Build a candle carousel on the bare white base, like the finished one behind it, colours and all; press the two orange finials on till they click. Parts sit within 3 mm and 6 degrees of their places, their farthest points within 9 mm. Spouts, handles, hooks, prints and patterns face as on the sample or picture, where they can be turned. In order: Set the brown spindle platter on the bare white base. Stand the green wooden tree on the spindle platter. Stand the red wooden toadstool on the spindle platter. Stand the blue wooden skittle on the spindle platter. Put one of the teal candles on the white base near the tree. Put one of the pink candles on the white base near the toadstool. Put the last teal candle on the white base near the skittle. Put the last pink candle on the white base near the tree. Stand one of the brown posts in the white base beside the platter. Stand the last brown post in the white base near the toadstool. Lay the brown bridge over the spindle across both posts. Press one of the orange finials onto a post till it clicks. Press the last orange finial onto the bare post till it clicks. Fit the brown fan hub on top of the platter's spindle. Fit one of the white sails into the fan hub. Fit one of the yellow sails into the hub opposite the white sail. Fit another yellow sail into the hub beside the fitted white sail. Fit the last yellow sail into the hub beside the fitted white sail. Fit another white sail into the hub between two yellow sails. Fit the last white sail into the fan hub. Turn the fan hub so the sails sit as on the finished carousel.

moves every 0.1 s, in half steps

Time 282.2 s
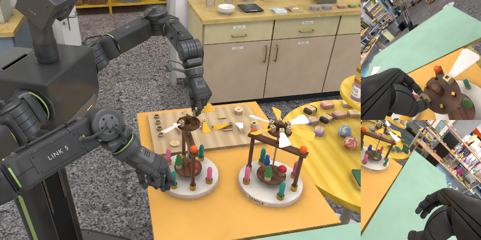C534 R486644397500600500600500491030t512518604i520561605m506560605r492534555l482533550e401612355 L513657499489599509451487586000t514464604i513442605m505462553r491464547l482465542e478607584

L500504500
L498506501
L498506501
L498508501
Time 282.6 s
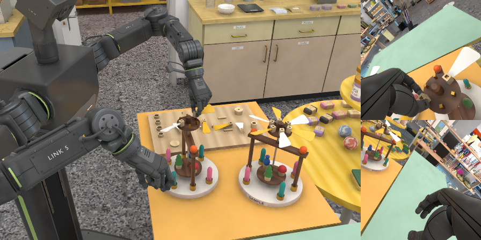C534 R486644397500600500600500491030t512518604i520561605m506560605r492534555l482533550e401612355 L513658499489599509451487586000t514464604i513442605m505462553r491464547l482465542e479607584

L498508501
hold
hold
hold
hold
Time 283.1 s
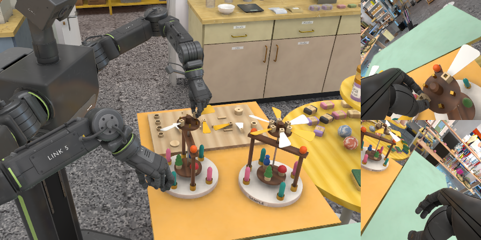C534 R486644397500600500600500491030t512518604i520561605m506560605r492534555l482533550e401612355 L513659499489599509451487586000t514464604i513442605m505462553r491464547l482465542e479607584

L499502502497502503500t501486494i502517495
L501504502494502507500
L499508502496502505500
L498512501500502500500
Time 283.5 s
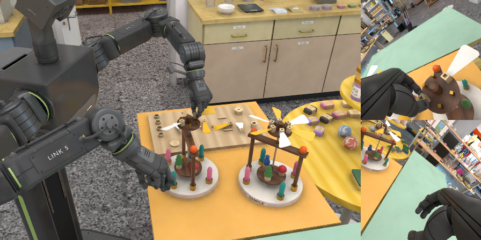C534 R486644397500600500600500491030t512518604i520561605m506560605r492534555l482533550e401612355 L514659499486599507452487587000t513464604i513442605m505462553r491464547l482465542e479608585

L496514501
L496516499
L498518499502500499500
L498518501
